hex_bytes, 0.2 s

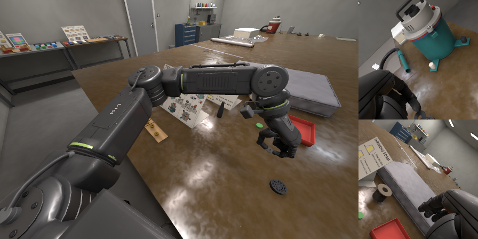R 531 143 200, 7 97 25, 25 -26 93, 81, tips 13 -10 103, 18 89 104, 3 90 105, -11 90 102, -24 88 86. L 256 298 186, -1 100 0, -72 0 70, 6, tips 15 -25 91, 15 -50 92, 5 -38 54, -9 -35 49, -18 -34 44. Base. Head 27 43. Camera 566, 0 68 73, 100 0 0

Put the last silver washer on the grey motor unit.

8008008008008008000008008008008008008008008008008008008008008008007AF59272780B80C97BFFF800800800800800800800800800800800800800800800800800800800800
